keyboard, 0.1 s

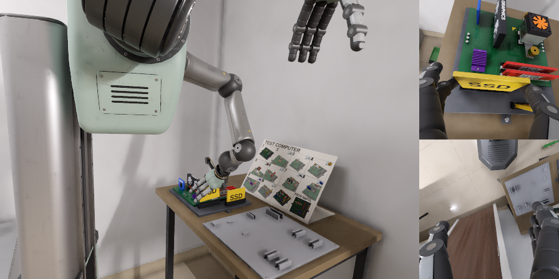R 203 -92 468, 0 100 0, -20 0 98, 126, tips 0 -75 145, 23 74 147, 0 74 147, -23 74 147. L 19 403 1016, -26 73 63, 84 -15 52, 95, tips 0 59 146, 23 -78 145, 0 -54 147, -23 -77 145. Base. Camera 482, 1 18 98, 100 -5 0

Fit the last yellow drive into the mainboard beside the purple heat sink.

L> d1 j2 x15
